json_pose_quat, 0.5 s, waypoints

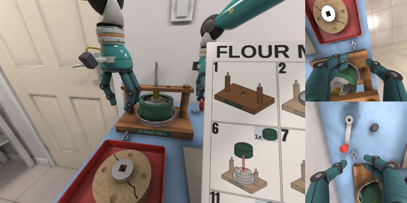R 537 -317 916, -1 -2 -100, -92 39 0, 39, tips 0 -30 146, 12 26 147, -12 26 147. L 480 -2 943, 1 -1 -100, 63 78 0, 41, tips 0 31 146, 12 -26 147, -12 -27 147. Base. Head -14 24. Camera 197 -23 1066, 88 -23 -41, -25 -97 0
{"right": {"position": [0.537, -0.317, 0.916], "rotation": [0.009, 0.552, -0.834, 0.003], "gripper": 0.039, "thumb": [0.000, -0.030, 0.146], "index": [0.012, 0.026, 0.147], "middle": [-0.012, 0.026, 0.147]}, "left": {"position": [0.480, -0.002, 0.943], "rotation": [0.006, 0.333, 0.943, -0.004], "gripper": 0.041, "thumb": [0.000, 0.031, 0.146], "index": [0.012, -0.026, 0.147], "middle": [-0.012, -0.027, 0.147]}, "base": [0.000, 0.000, 0.000], "head": [-0.250, 0.420]}

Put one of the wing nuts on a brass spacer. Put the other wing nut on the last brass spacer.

{"right": {"position": [0.551, -0.319, 0.875], "rotation": [0.006, 0.555, -0.832, 0.007], "gripper": 0.031, "thumb": [0.000, -0.027, 0.145], "index": [0.012, 0.026, 0.146], "middle": [-0.012, 0.026, 0.146]}, "left": {"position": [0.462, 0.002, 0.896], "rotation": [0.003, 0.244, 0.970, -0.003], "gripper": 0.034, "thumb": [0.000, 0.030, 0.146], "index": [0.012, -0.025, 0.146], "middle": [-0.012, -0.025, 0.146]}}
